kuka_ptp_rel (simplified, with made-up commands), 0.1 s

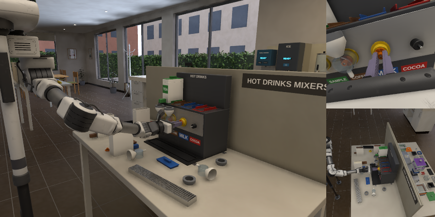R joints 84 74 -114 99 -60 -29 134, 855 -242 910, 100 0 -1, 0 -100 0, 11. Torso joints 681. Base. Camera 91 -1110 1246, 59 78 -21, 80 -60 0

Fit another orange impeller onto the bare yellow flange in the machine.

GRIP(23.9)
